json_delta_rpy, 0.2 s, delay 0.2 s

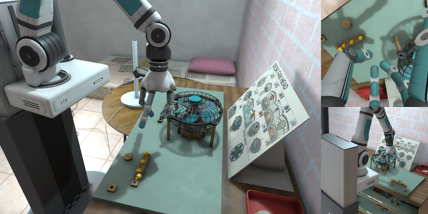R 465 56 164, 4 -13 -99, 94 34 -1, 22, tips 0 -19 146, 112 -36 130, 11 16 146, -11 15 147, -111 -36 131. Base. Camera 731 -505 567, -35 78 -52, 91 41 0

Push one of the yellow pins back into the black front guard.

{"arm": {"position": {"x": 0.6, "y": -46.1, "z": -11.2}, "rotation": {"roll": -1.0, "pitch": 0.1, "yaw": -11.7}}}
